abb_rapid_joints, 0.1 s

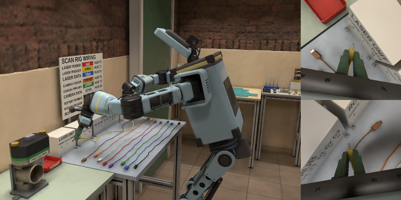R joints 107 14 -95 82 -118 92 -69, 584 -88 913, 32 -28 -91, -66 -75 1, 12. L joints 97 58 -81 88 -122 77 -108, 597 455 916, 33 27 -90, 63 -77 0, 12. Torso joints 442. Base. Camera -267 1656 1454, 34 -91 -23, -93 -35 1
T_ROB_R: MoveAbsJ [106.8,13.8,-95.1,82.2,-118.1,92.2,-68.9], vmax, fine, tool0;
T_ROB_R: g_MoveTo 11.8;
T_ROB_L: MoveAbsJ [97.5,58.5,-80.9,87.7,-121.7,77.3,-108.3], vmax, fine, tool0;
T_ROB_L: g_MoveTo 11.7;
Set_torso [441.8];
Set_base [0.0,0.0,0.0];

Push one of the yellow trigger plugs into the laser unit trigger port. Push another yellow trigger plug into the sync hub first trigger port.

T_ROB_R: MoveAbsJ [107.0,8.8,-95.4,78.2,-118.5,88.4,-76.7], vmax, fine, tool0;
T_ROB_R: g_MoveTo 0.1;
T_ROB_L: MoveAbsJ [97.2,60.0,-80.6,87.7,-119.4,72.9,-118.8], vmax, fine, tool0;
T_ROB_L: g_MoveTo 0.1;
Set_base [0.1,0.0,0.0];
